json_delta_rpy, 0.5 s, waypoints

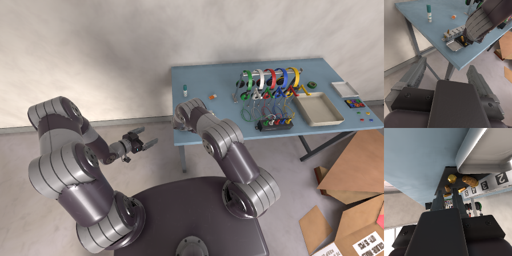R 524 -180 29, 23 -70 -67, 96 29 2, 22. L 444 138 148, 56 -69 -45, -79 -62 -3, 94. Camera 12 -11 844, 53 -10 -84, -18 -98 0

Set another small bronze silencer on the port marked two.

{"right": {"position": {"x": -0.1, "y": 0.4, "z": -7.4}, "rotation": {"roll": 0.1, "pitch": -0.1, "yaw": 0.1}}, "left": {"position": {"x": -0.2, "y": -0.2, "z": 0.1}}}
